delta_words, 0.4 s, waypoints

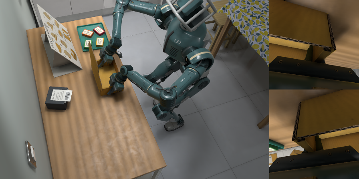R -157 1287 1041, -51 84 -18, 34 0 -94, 9. L -80 1288 829, -50 85 -18, 33 0 -94, 9. Base. Camera 2120, 5 83 55, 100 -6 0

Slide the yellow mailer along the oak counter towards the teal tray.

R down 3 close 9 L down 3 close 9 B500500500
